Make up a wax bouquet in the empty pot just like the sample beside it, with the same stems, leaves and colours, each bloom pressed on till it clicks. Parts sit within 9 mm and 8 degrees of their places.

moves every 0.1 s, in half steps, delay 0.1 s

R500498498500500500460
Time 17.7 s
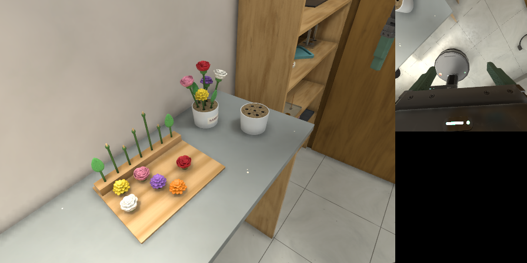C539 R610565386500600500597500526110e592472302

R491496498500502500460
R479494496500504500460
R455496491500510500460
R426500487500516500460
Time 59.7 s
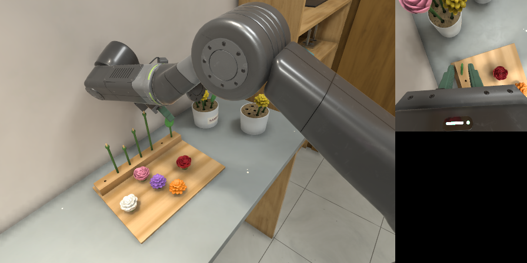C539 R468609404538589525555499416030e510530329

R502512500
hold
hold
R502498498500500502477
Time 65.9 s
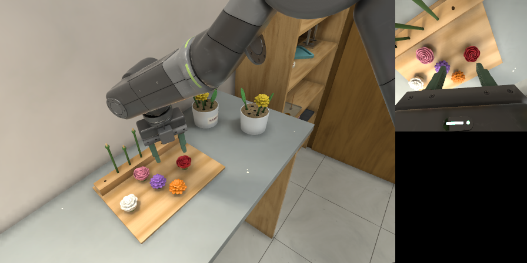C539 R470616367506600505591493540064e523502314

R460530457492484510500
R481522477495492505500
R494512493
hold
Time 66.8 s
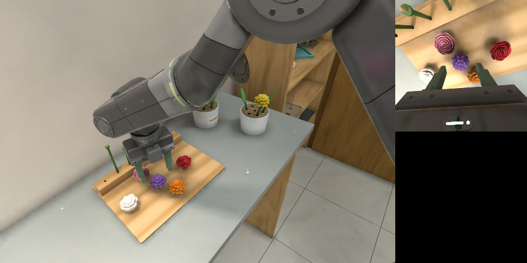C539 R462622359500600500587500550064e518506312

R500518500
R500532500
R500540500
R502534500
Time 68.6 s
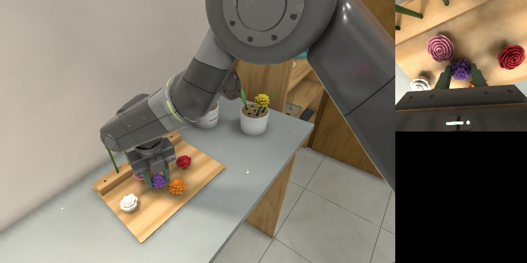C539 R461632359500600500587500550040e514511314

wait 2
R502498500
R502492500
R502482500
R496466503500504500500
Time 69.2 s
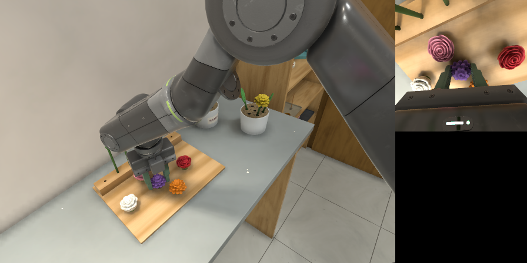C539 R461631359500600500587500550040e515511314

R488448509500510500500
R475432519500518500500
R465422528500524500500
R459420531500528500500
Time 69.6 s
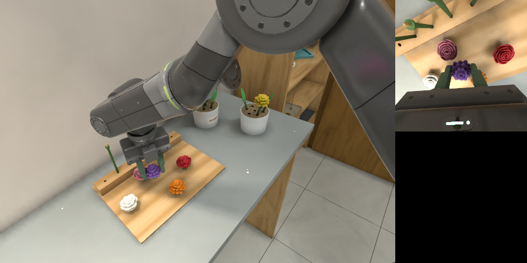C539 R458621361500600500590500543040e517509313

R457420531500530500500
R457420531500530500500
R457420531500530500500
R459428531500530500500
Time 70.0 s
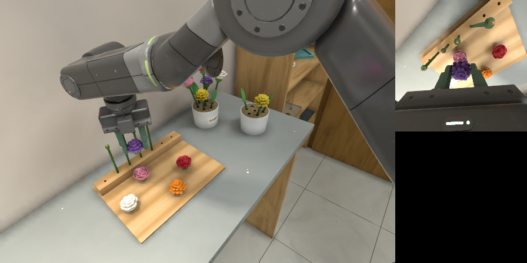C539 R447602369500600500598500519040e515512316

R463440528500526500500
R472462520502520502500
R482488512502512502500
R493502504500506500500
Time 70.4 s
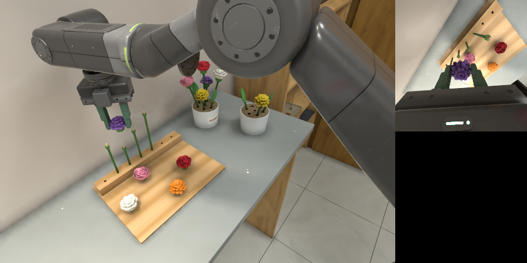C539 R440592375500600500600500503040e512517318

hold
R504500499
hold
hold
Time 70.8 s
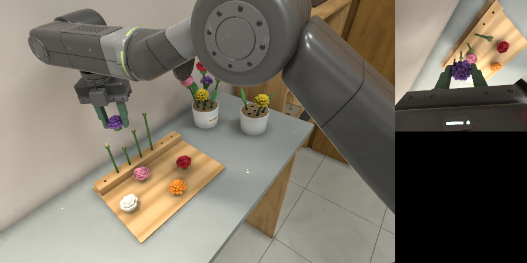C539 R439592375500600500600500500040e511519318

hold
R501510496
R501524494
R501544494
R501556496
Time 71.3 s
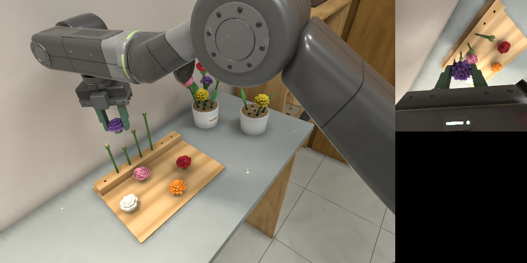C539 R439596375500600500600500500040e510520318

R504550497
R502534498
R502520498
R504514497
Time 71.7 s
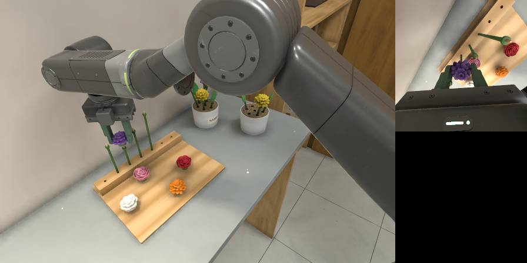C539 R438606375500600500600500500040e509522319

R504506499
hold
hold
hold
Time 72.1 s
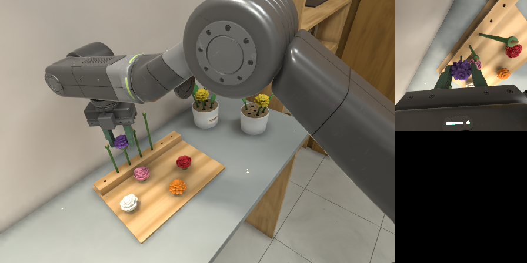C539 R439608375500600500600500500041e508523319

R502500498
R502504498
R502508500
R504512499
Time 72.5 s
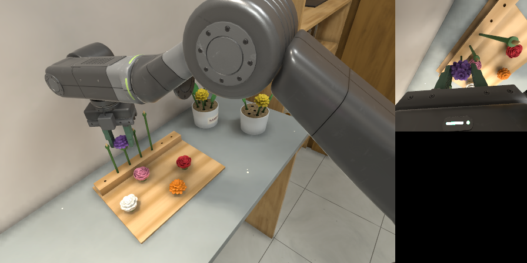C539 R438608375500600500600500500041e508523319

R504516497
R502520498
hold
hold
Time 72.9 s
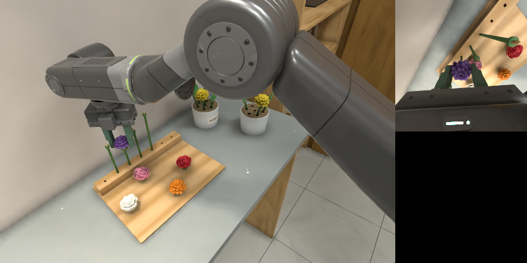C539 R438609375500600501600500500041e508523319

hold
R504506499
R504488499
R504452499
R508414498
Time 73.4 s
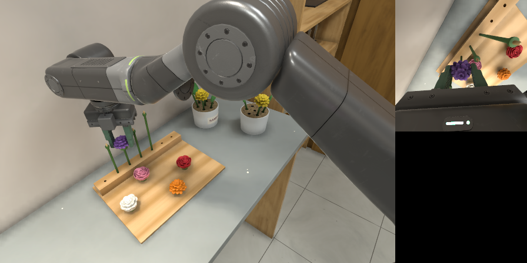C539 R438607375500600500600500500041e509522319

R518396500
R531396504498502500500
R551404508496504501500
R570414512496504499500
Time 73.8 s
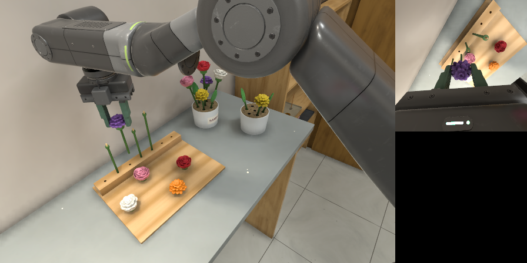C539 R442588375500600500600500499041e513515318

R587430517494506499500
R595448517494506499500
R604464519493506497500
R608474520493506497500
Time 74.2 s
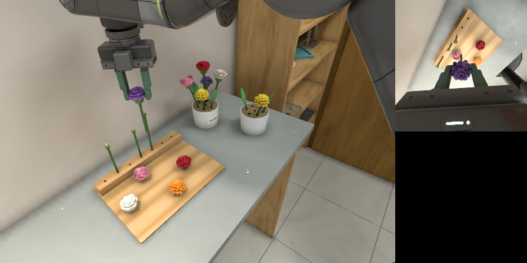C539 R459573379500600496600500495041e526502318

R609482522493506497500
R611488522493506497500
R609494524493506497500
R608496529491508498500
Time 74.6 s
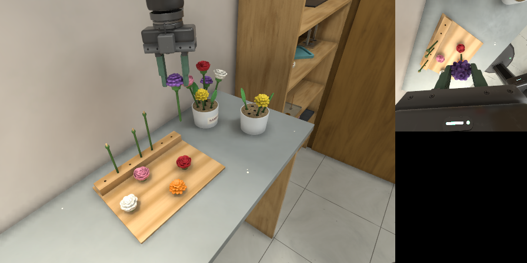C539 R482569384501600491600498491041e540492319

R605498535491508498500
R603500542493506497500
R598502551493506497500
R592506559493506497500
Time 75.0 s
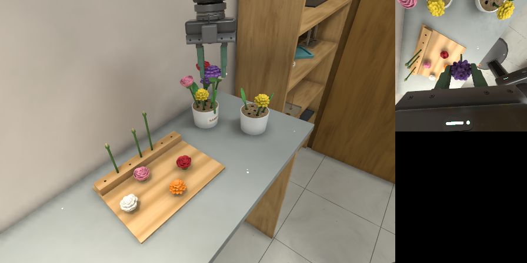C539 R508569393502599484599496485041e552490325

R584512568493508497500
R573516577493508497500
R559520586493506497500
R548524592495504497500
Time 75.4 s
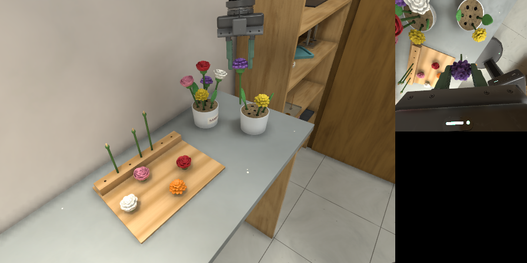C539 R523572407502598479598494480041e555494335

R542532595495504497500
R538540592496506499500
R532550577496506499500
R528554557498504498500
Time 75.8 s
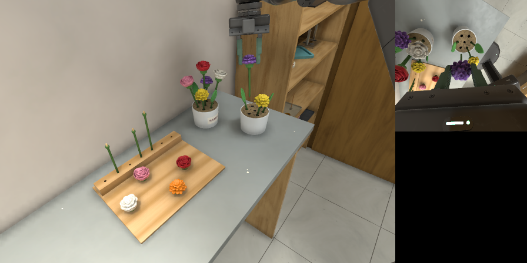C539 R532579428503597474597491477041e555512354

R518546529
R509532506
R504516497
hold
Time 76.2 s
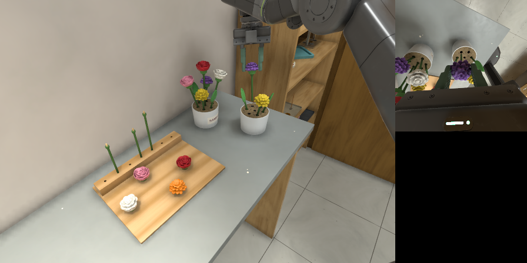C539 R536589436503596473596490475041e555523362

hold
hold
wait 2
R499498496
hold
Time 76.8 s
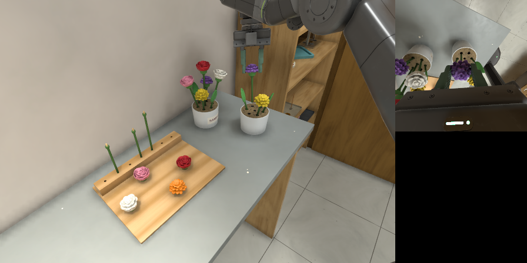C539 R536590436503596473596490475041e555523362

hold
hold
R502504498
R504512497
R505524493
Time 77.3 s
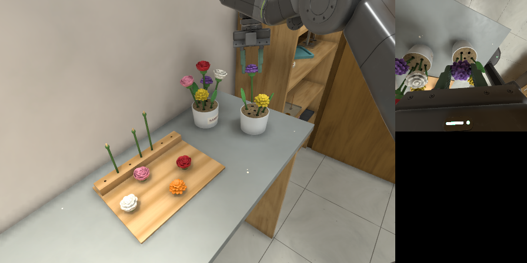C539 R536591436503596473596490475041e555523362

R504532489
R501536487
R501538487
R502532489500500500500
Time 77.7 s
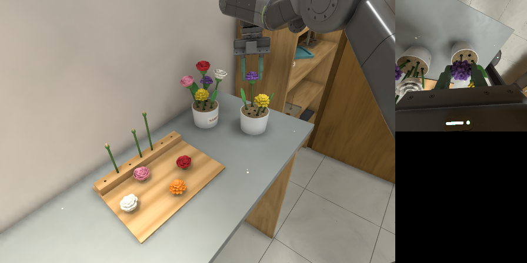C539 R537598434503596473596490475041e555522361

R502522491500500500512
hold
hold
hold
